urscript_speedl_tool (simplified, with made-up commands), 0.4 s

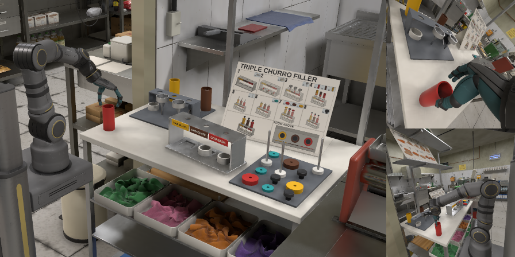R -308 779 1949, 1 100 2, 100 -1 -3, 57, tips 13 4 105, 18 74 105, 3 74 105. Base. Camera 890, 1 41 91, 100 -3 0

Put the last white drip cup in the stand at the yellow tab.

speedl(in_tool([0.129, 0.108, 0.047, -0.19, 0.51, 0.34]), a=5)
rq_move(72)
set_thumb([0.000, 0.000, 0.000])
set_index([0.000, 0.000, 0.000])
set_middle([0.000, 0.000, 0.000])
set_base([0.000, 0.000, 0.000])
